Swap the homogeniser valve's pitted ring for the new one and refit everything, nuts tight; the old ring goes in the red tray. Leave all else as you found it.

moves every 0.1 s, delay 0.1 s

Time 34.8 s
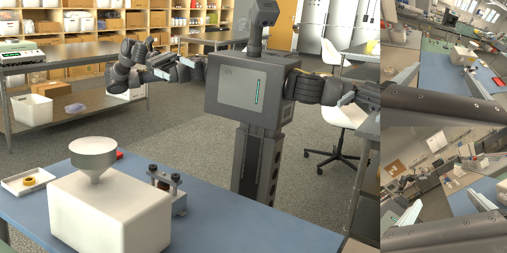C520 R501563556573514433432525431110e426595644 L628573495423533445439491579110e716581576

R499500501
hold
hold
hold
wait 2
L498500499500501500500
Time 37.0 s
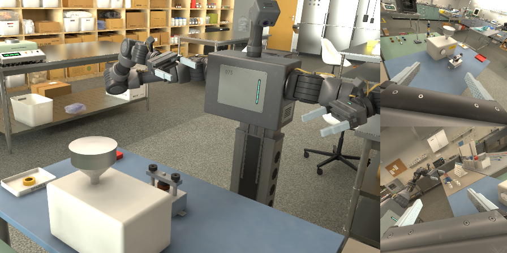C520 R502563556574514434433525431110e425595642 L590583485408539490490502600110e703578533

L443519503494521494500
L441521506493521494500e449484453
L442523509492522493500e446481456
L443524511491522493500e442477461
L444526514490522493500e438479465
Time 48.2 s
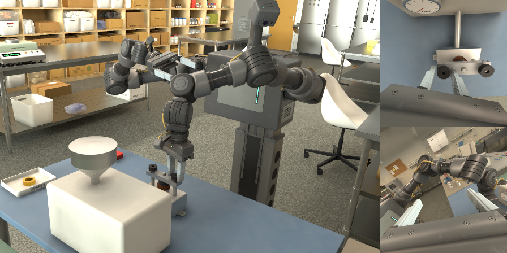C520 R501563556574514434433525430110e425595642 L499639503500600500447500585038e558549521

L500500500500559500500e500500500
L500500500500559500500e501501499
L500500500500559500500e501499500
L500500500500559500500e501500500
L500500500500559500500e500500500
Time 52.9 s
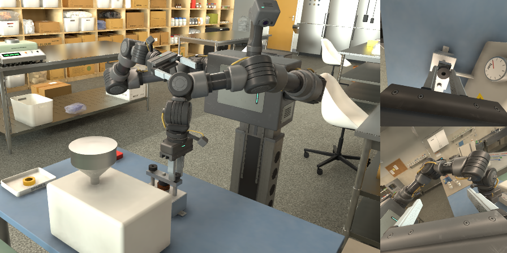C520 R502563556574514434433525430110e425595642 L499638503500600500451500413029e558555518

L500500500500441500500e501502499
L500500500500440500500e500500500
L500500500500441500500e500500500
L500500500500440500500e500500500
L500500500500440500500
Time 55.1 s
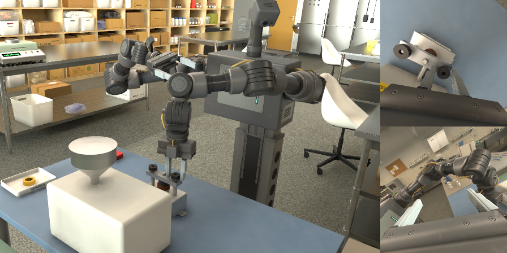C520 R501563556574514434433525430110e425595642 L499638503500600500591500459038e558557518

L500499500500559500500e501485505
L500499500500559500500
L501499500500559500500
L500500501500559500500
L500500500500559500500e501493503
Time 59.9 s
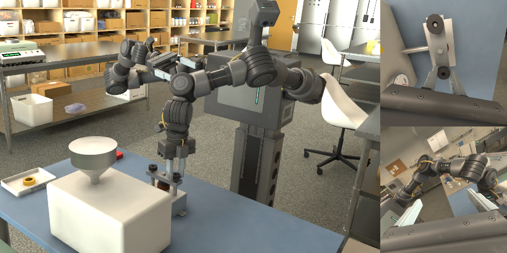C520 R501563556574514434433525430110e425595642 L499638504500600500579500561028e558550520

L500499500500441500500
L501499500500441500500e502506496
L501499500500441500500e502501498
L501499500500440500500e501498500
L501499500500441500500e500500500
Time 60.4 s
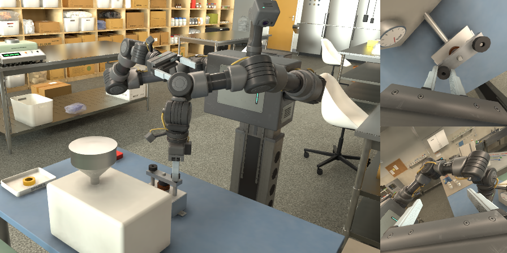C520 R501563556574514434433525430110e425595642 L499638503500600500490500599028e558555518

L501499500500440500500e500500500
L500499500500440500500e500500500
L500499500500441500500e501499500
L500499500500441500500e500500500
L500499500500441500500e500500500
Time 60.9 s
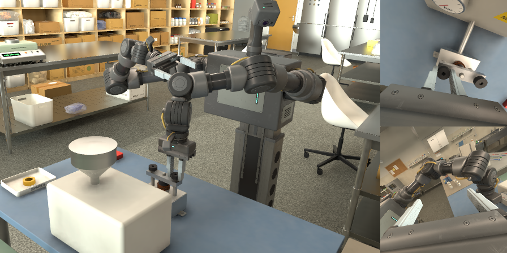C520 R501563556574514434433525430110e425595642 L499638503500600500406500535028e558555518

L500499500500440500500e500500500
L500499500500440500500e499499501
L500499500500441500500e500500500
L500499500500440500500e500500500
L500499500500441500500e500500500
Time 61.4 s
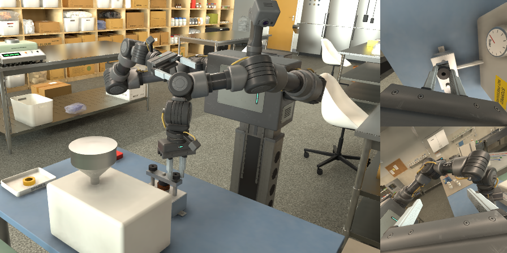C520 R502563556574514434433525430110e425595642 L499638503500600500415500448028e558555518

L500499500500441500500e499499501
L500499500500440500500e500499500
L500499500500440500500e500500500
L500499500500440500500e500500500
L500499500500440500500e500498501
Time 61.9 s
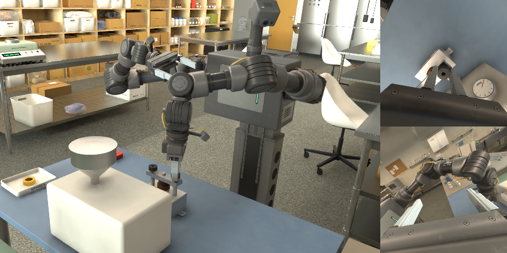C520 R501563556574514434433525430110e425595642 L499638503500600500499500400028e558555518

L500499500500440500500
L500499500500440500500e500503499
L500499500500440500500e499505499
L500499500500444500500
L500499500500463500500
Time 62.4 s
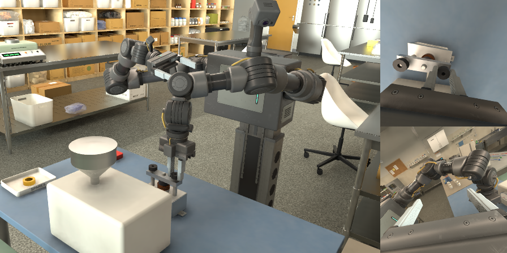C520 R501563556574514434433525430110e425595642 L499638504500600500584500446028e558556518

L500499500500484500500
hold
hold
L500500500500500500510
hold
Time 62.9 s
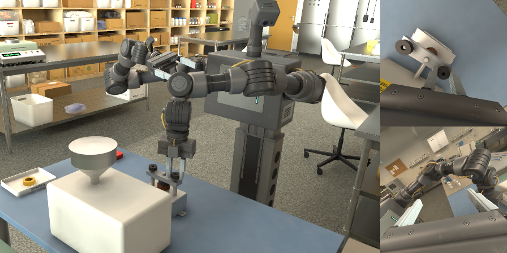C520 R501563556574514434433525430110e425595642 L499638504500600500597500476028e558558517

hold
hold
L501500500500504500500
L500499500500523500500
L500499500500544500500
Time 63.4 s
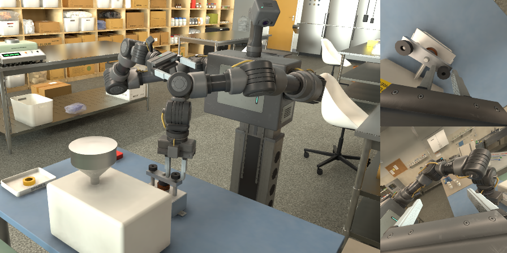C520 R501563556574514434433525430110e425595642 L499638503500600500596500473038e558558517

L500500500500556500500
L501500500500559500500
L500500500500559500500e501485505
L500499500500560500500
L500499500500559500500
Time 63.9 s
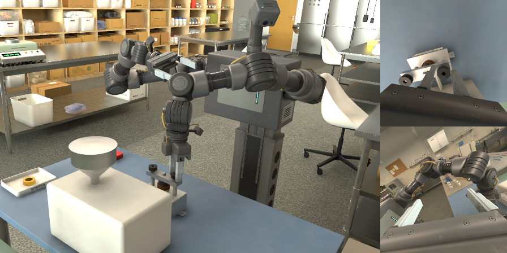C520 R501563556574514434433525430110e425595642 L499638503500600500534500406038e558553519

L500500500500559500500
L501500500500560500500e500496502
L501500500500560500500e500500500
L500500500500559500500
L500500500500559500500e501499500
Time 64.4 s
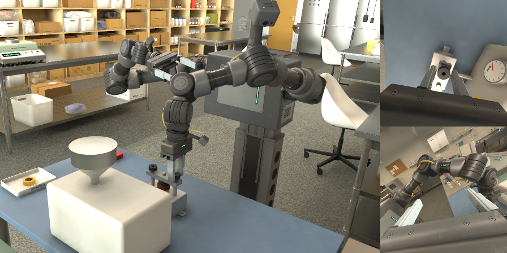C520 R501563556574514434433525430110e425595642 L499638503500600500438500421038e558549521

L500499500500559500500e501501499
L500500500500559500500e502502498
L500500499500560500500e500501500
L500500500500560500500e501500500
L500499500500560500500e501499500
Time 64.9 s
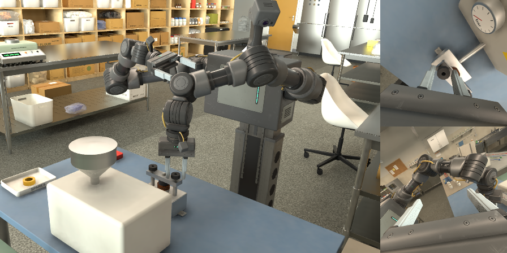C520 R501563556574514434433525430110e425595642 L499638503500600500400500509038e558549521

L500499500500560500500e501499500
L500500500500560500500e501499500
L500501500500559500500e502500499
L501500500500559500500e501499500
L501499500500559500500e501500499
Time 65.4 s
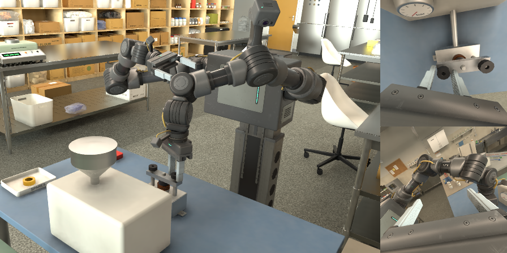C520 R501563556574514434433525430110e425595642 L499638503500600500455500589038e558549521

L500499500500560500500e500500500
L500500500500560500500e499501500
L500500500500560500500e500500500
L500500500500560500500e500500500
L500500500500559500500e500500500
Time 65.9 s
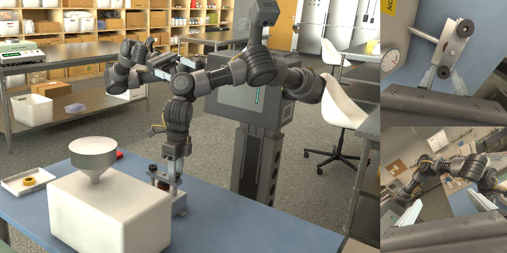C520 R501563556574514434433525430110e425595642 L499638503500600500552500585038e558549521

L500500500500559500500
L500500500500559500500
L500499500500560500500
L501500501500560500500
L501500501500556500500
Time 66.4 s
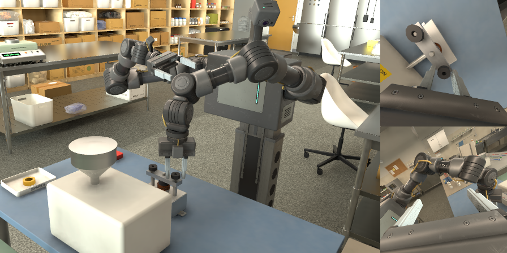C520 R501563556574514434433525430110e425595642 L499638503500600500600500502038e557546523

L501500500500537500500
L500499500500516500500
L500499500500503500500
L500500500500500500481
hold
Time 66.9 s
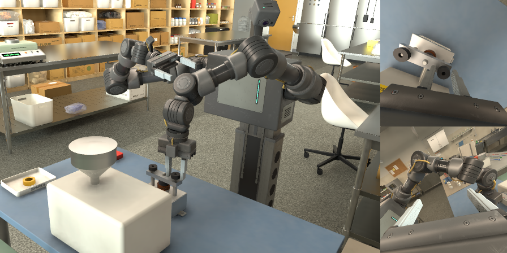C520 R501563556574514434433525430110e425595642 L499638503500600500591500459038e557542525

L500500500
hold
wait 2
L500500500500477500500
L500499500500455500500
L500499500500442500500
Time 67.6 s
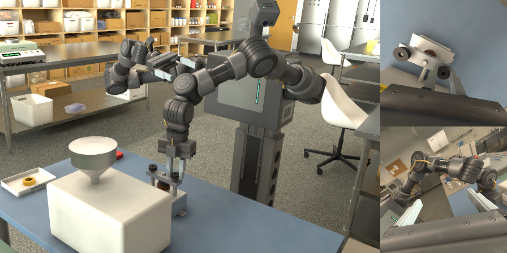C520 R501563556574514434433525430110e425595642 L499638504500600500595500467028e557543525

L500499500500441500500
L500499500500440500500e502516490
L500499500500440500500
L500499500500441500500
L500499500500441500500
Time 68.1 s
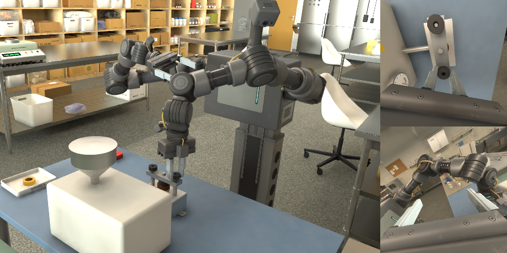C520 R501563556574514434433525430110e425595642 L499638504500600500578500562028e558550521

L500499500500440500500
L501499500500441500500e502507496
L501498500500441500500e501501499
L501498500500441500500e501498500
L501498500500440500500e500499500
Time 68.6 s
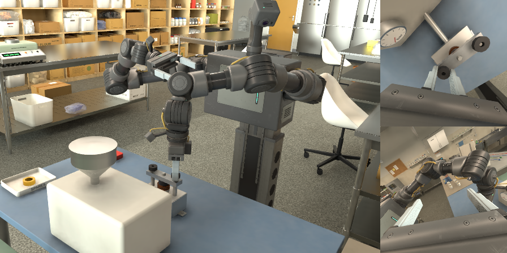C520 R501563556574514434433525430110e425595642 L499638503500600500490500599028e558554519

L501498500500441500500e500500500
L500498500500441500500e500498501
L500498500500441500500e500498501
L500498500500441500500e500500500
L500498500500440500500e500500500
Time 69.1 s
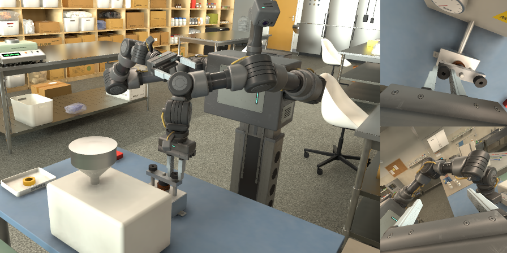C520 R501563556574514434433525430110e425595642 L499638503500600500410500544028e558554519

L500498500500441500500e501499500
L500498500500441500500e500498501
L500497500500440500500e500497501
L500497500500440500500e501498500
L500497500500440500500e500500500
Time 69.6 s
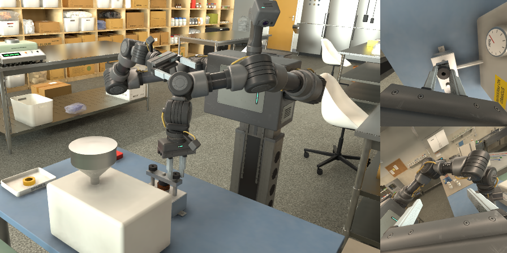C520 R501563556574514434433525430110e425595642 L499638503500600500415500448028e558554519

L500497500500440500500e500498501
L500497500500440500500e500497501
L500497500500441500500e500498501
L500497500500440500500e500500500
L500497500500440500500e499499501
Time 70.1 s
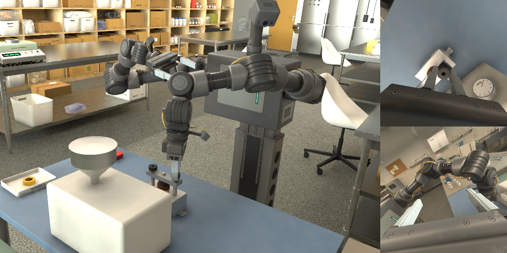C520 R501563556574514434433525430110e425595642 L499638503500600500498500400028e558554518

L500497500500440500500
L500496500500441500500e499501500
L500496500500441500500e499502500
L500499500500444500500e500507498
L500501500500463500500
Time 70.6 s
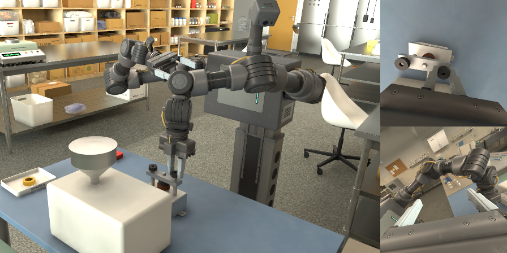C520 R501563556574514434433525430110e425595642 L499637503500600500584500446028e558555518

L501501500500484500500
hold
hold
L500500500500500500500
hold
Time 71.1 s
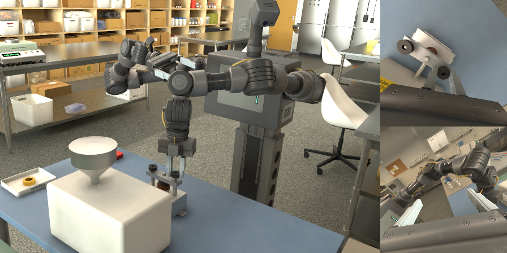C520 R501563556574514434433525430110e425595642 L499637503500600500597500476028e558557517

L500500500
L500496500500502500500
L500491500500505500500
L504488501500509500500e505485501
L510489504500513500500e512482495
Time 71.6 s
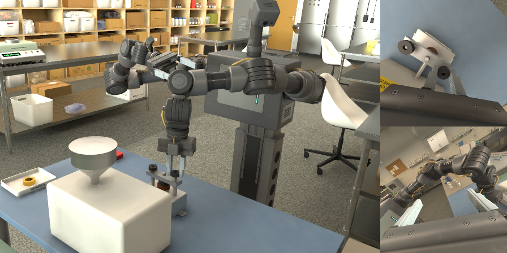C520 R501563556574514434433525430110e425595642 L499636503500600500596500474028e558556518

L517492506500517500500e519483489
L521496507500520500500
L523500507500520500500
L523501507501520500500
L522501508501520500500
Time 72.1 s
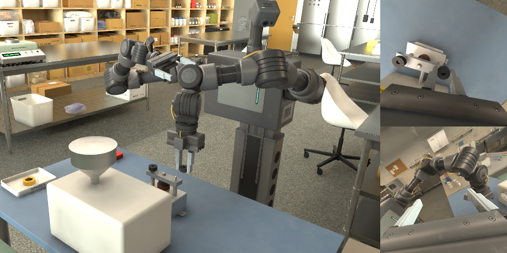C520 R502563556574514434433525430110e425595642 L507633506500600499585500448028e567549513

L523501508500520500500
L522501507500520500500
L521503507500520499500
L518505506500520499500e514494494
L517507506500520500500e511496495
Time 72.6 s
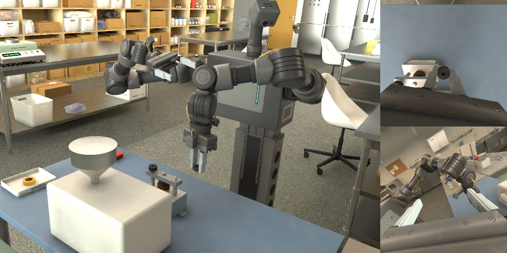C520 R502563556574514434433525430110e425595642 L517633510500600500562500422028e577546507

L515509505500520500500e512498494
L513511504500520500500e508502495
L511513503500521500500e505503496
L509515503501520500500e504508495
L507517503501520500500e502512494
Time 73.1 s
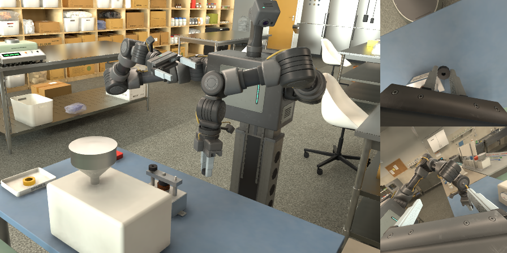C520 R502563556574514434433525430110e425595642 L524638512500600500532500405028e581546505

L505519502500520500500
L503521501500521500500
L501522500500520500500
L500523500500520500500
L500523500499520500500
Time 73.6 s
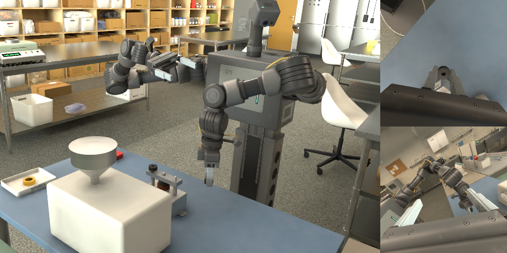C520 R502563556574514434433525430110e425595642 L527648513500600501498501400028e581552502

L501524500500520500500
L500523500500520500500
L500522500500519500500
L500521500500518500500
L500517500500514501500
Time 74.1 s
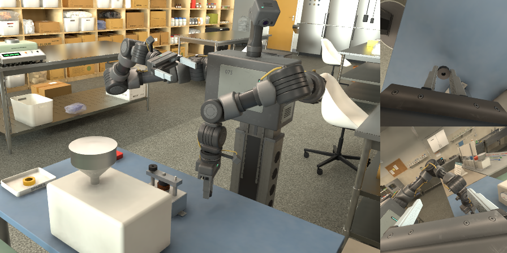C520 R501563556574514434433525430110e425595642 L526660513500600500464500407028e578558502

L500515500500510501500
L501512500500505500500e496506501
L501512500500502500500e495505502
L500509501e497504501
hold
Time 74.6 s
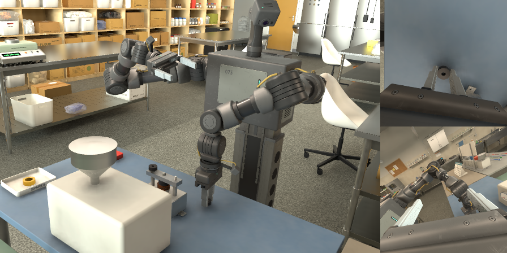C520 R502563556574514434433525430110e425595642 L527667513500600500450500413028e576562502

hold
hold
L500500500500500500516
hold
hold
hold
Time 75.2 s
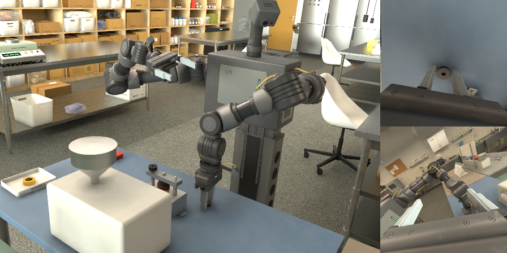C520 R501563556574514434433525430110e425595642 L526668513500600500450500413044e576563502

L500495500500502500500
L500487500500504500500
L501477498500509500500
L502470496500514500500
L503469493500518500500
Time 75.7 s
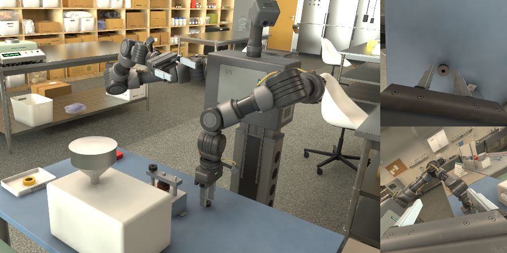C520 R501563556574514434433525430110e425595642 L526664513500600500445500416044e577560502

L504474490500519500500
L506479487500520499500
L506482486500520499500
L505481485500521500500
L505482486500520500500e512490498
